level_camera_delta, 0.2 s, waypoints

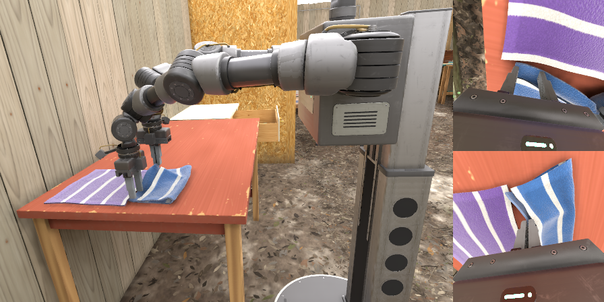R -272 336 938, -1 100 1, 99 1 -13, 3. L -314 381 797, 0 100 0, 14 0 99, 40. Base. Camera 1207, -2 32 95, 100 6 0

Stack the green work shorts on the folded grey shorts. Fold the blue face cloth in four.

R500500500500500500497 L500514500500500500500 B500500500
